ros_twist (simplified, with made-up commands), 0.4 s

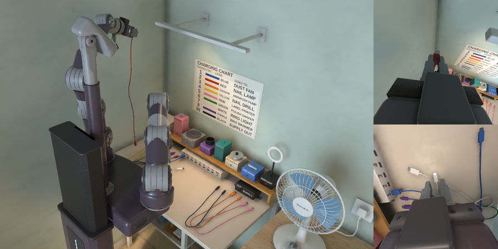R 379 90 62, 1 -26 -97, -100 -3 0, 24. L 378 320 674, 87 28 -42, 26 -96 -10, 15. Base. Camera -642 -956 1154, 64 57 -51, 69 -73 4

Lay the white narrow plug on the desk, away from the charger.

right_twist: {linear: {x: 0.001, y: 0.003, z: -0.029}, angular: {x: 0.00, y: 0.00, z: 0.00}}
right_gripper: {position: 0.024}
left_twist: {linear: {x: -0.001, y: 0.000, z: 0.000}, angular: {x: 0.00, y: 0.00, z: 0.00}}
left_gripper: {position: 0.000}
cmd_vel: {linear: {x: 0.000, y: 0.000}, angular: {z: 0.000}}
